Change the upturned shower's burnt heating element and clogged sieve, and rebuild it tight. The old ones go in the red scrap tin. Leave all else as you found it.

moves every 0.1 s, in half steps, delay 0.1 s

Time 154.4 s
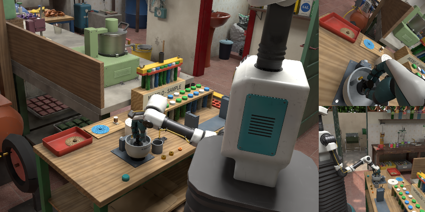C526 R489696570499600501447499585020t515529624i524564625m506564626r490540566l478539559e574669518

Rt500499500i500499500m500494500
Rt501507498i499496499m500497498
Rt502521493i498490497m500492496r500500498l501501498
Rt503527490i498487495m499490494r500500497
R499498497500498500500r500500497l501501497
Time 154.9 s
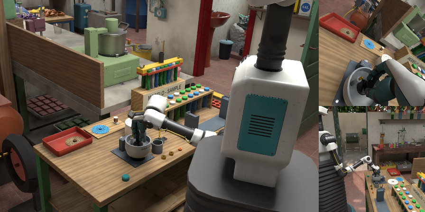C526 R489696570499600501447499585014t515531624i524561626m506560625r490540565l478539559e574669518

R499496497m499489495r500500497
R499492497t503525490i498487495r500500497l500500498
R498488499502502501500t503526490r500500497l500500498
R498484499
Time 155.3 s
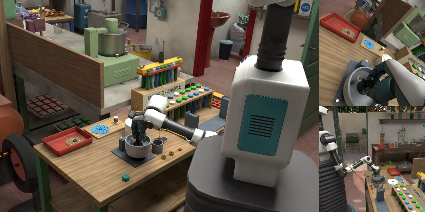C526 R489696570499600501447499585013t515533624i524561625m505559625r490540561l479540555e574669518

R499480497t504530487i497484494m500488494r500501497l500501498
R501480498t504531486i496483494m500487493l500501498
R501486498t504532486r500501498l500501498
Ri496482493m500486493r500501498l500501498
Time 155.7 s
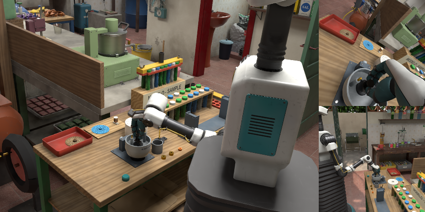C526 R489693570499600502447498585012t515533624i525561625m505559625r490541558l478541553e574668518

hold
hold
Rr499501499
hold
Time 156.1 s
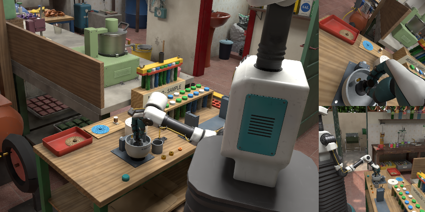C526 R489693570499600502447498585012t515533624i524562626m506559625r490542556l478542551e574668518

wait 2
R499478497
R498456499500498500500
R485444511500488500500
R468450524500474500500
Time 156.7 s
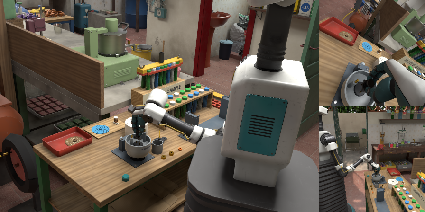C526 R489688570499600502447498584012t515533624i524562626m506559625r490542556l478542551e573668519

R449466539500464500500
R442480545500462500500
R458490533500474500500t504533484i497481492r500501500
R481494514500488500500
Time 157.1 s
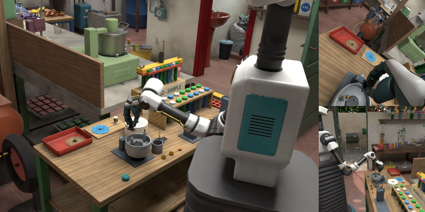C526 R479682578499600501429498570012t515533624i524562626m506559625r490542556l478542551e568663530

hold
R502496496
hold
hold
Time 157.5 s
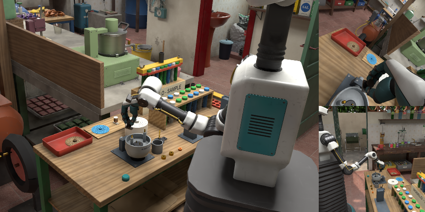C526 R478682578499600501427498568012t515534624i524562625m506559625r490543556l478542551e566662532

B500500501
B506496507
B517491519
B529484533
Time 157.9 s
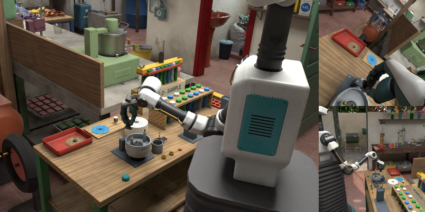C526 R475681578498600502426498567012t515534624i524562625m506559625r490543556l478542551e562662534

B537480543
B541478548
B540479546
B534482539
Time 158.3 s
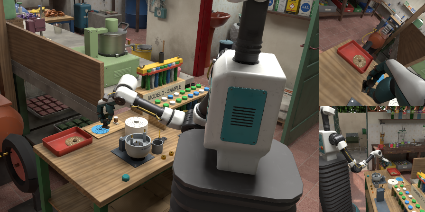C526 R448683578499600501419499558012t515534624i524562625m506559625r490543556l478542551e545662542

Rt505532485i496480492m499485492 B524487527
B511495513
hold
hold
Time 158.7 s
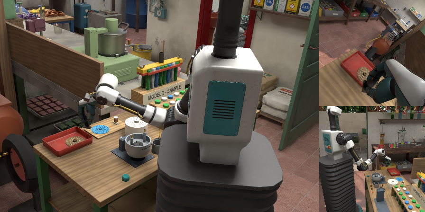C526 R433682576499600501415499553012t515534624i524562626m505559625r490543556l478542551e529662547

hold
hold
hold
hold
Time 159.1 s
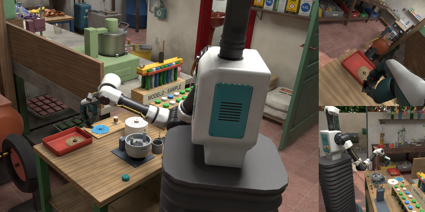C526 R434682576499600501415498553012t515534624i524562626m505559625r490543556l478542551e529662547

hold
R502494494
hold
hold
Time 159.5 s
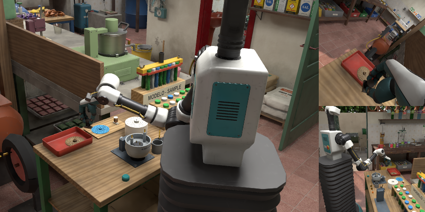C526 R433682576499600501415498553012t515534624i524562626m505559625r490543556l478542551e529662547

R481510499500492500500
R459524500500484500500t503529488i497481493m501488495
R430544501500466500500t503526489i497483493m501489495
R412554503500452500500t503524491i497484494
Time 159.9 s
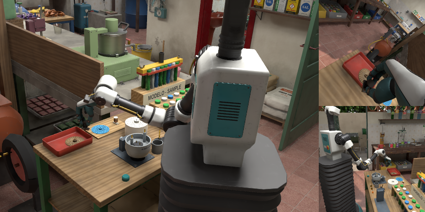C526 R429685576499600501412499547012t515533624i524562626m506559625r490543556l478542551e526662546

R404560501500444500500t502523491m500490495
R406558502499442502500t502522492i498485495m500490496
R415552501501450503500m500491496
R426544502501462503500t502521492i498486495
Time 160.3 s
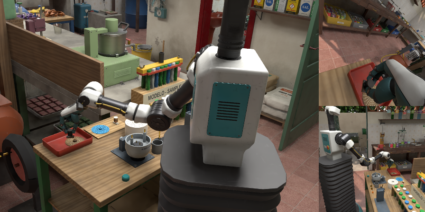C526 R410698577499600500401499512013t515533624i524562626m506559625r490543556l478542551e511656545

R446530499501476503500
R473514497501488503500
Rt503521493
R503496497m499492496
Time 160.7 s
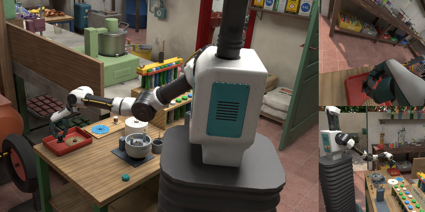C526 R401704577499600500400499497013t514533624i524561626m506559625r490543556l478542551e497645544

hold
hold
R502500496
R504504495
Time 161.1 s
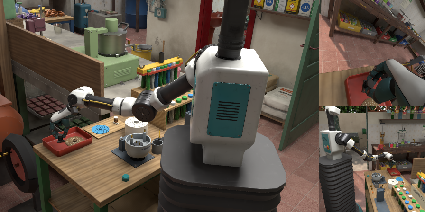C526 R401703577498600500400498497013t514532624i524561626m506559625r490543556l478542551e497646543

R504518495
R503532497
R503542497
R503540497t502517494i498489496m500494497
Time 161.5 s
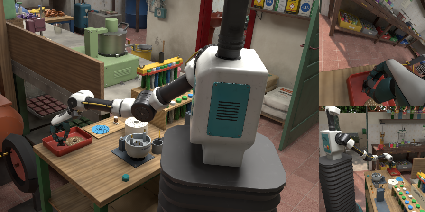C526 R401710577498600500400498497013t514532624i524561626m506559625r490543556l478542551e495645543

R503526497t501506498i499496499m500498499
R501510498t500499500i500501500m500501500
Rt500497500i500503500m500503500
R503498497t500496500i500505500m500505500
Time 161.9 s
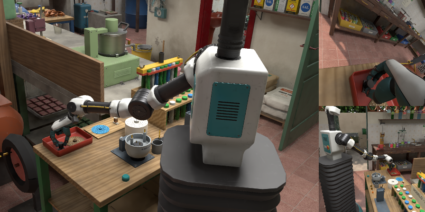C526 R401714577498600500400498497017t514530624i524563626m506561625r490543556l478542551e493643542

Rt500492500i500508500m500510500r500500503l500500502
Rt501494500i500506500m500508500r500500504l501498505
Rt501497500i500503500m501504500r500499504l501497505
Ri499500500r500498506l501498505
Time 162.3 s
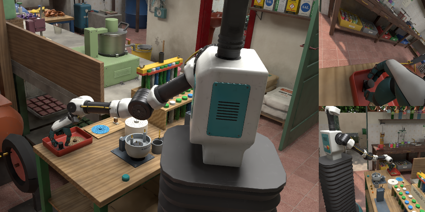C526 R401714577498600500400498497031t515524624i524570626m506570625r490543560l479540555e493643542

Rr500497504l500500503
R503494499r500498503l500500502
R504492500r500500502l500500502
Rr500500502
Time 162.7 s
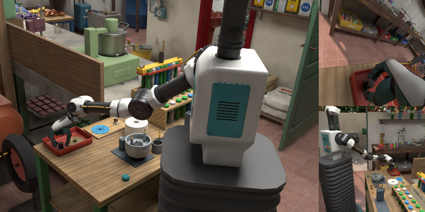C526 R401714577498600500400498497031t515524624i523570626m507569625r490540564l478539558e493643542

hold
R502496496
R502496496
R503484497
R504458500
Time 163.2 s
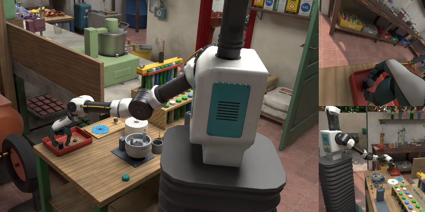C526 R401714577498600500400498497031t515524624i523570626m507569625r490540566l478539560e494644542

R515440515500506500500t500503500i500498500m500499500
R537438541500516500500t501509498i500495499m500497499r500500498l501500499
R562454569500528500500t500503500i500497500m500499500r500501500l501500500
R579468591500538500500t500498501i500501500r500500501
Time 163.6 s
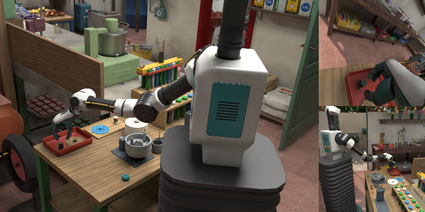C526 R404705580498600500400498502026t515527624i523568625m507568625r490540566l479539559e500648545

R585482603500548500500t499496501r500500501
R588492606500554500500
R588498606500556500500
R588502606500558500500
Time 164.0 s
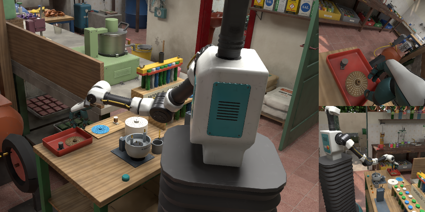C526 R422702602498600501407498536028t515526624i523568625m507568625r490540566l479539560e519652558

R590504607500558500500
R589508604500558500500
R590510607500554500500
R588512606500548500500
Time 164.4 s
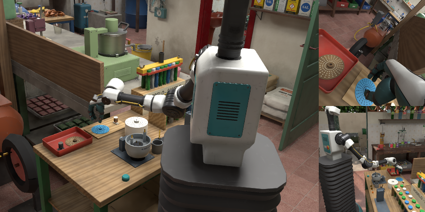C526 R437703621498600501424498565028t515526624i523569625m507568625r490540566l479539560e527651564

R579510596501540498500
R565508577503528499500
R546504551503518499500
R523500523
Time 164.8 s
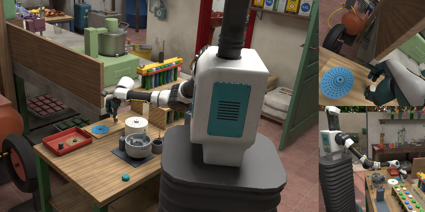C526 R453706641499600501446498584028t515526624i523569625m507568625r490540566l479539560e532646571

R507496505500502500500
hold
hold
hold
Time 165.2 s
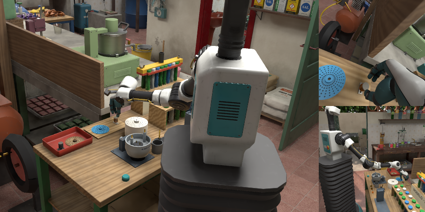C526 R455706643499600501447498585028t515526624i523569625m507568625r490540566l479539560e532646571

hold
R500498496
hold
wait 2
R502520496
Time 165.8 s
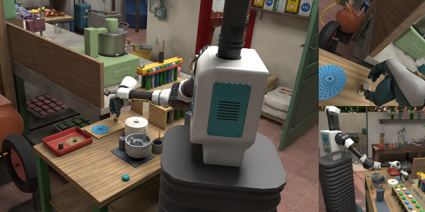C526 R455706643499600501447498585028t515526624i523569625m507568625r490540566l479539560e531646571

R502540496500498500500t500506500i500495500m500496500
R502538494
R501516498i500495500m500496500
Rt500504500i500494500m500496500
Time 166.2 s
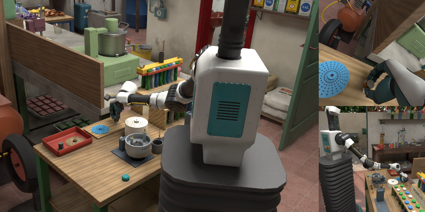C526 R455713643499600501447499585019t515530624i523564626m507565625r490540566l479539560e528647569

Rt500499500i500494500m500496500
Rt500504499i500498499m500499500
Rt502516494i499494497m499495497r500500498l500500498
Rt503527490i498490496m499491496r500500497
